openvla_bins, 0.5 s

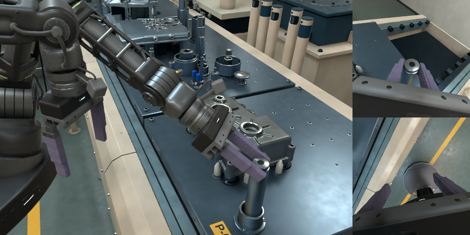R -190 69 646, 0 83 55, -41 50 -76, 110. L 172 101 647, 78 62 2, -39 51 -77, 37. Camera 617, 0 -83 -55

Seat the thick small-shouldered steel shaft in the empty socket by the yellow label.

128 128 128 128 128 128 255 128 145 140 128 128 128 0
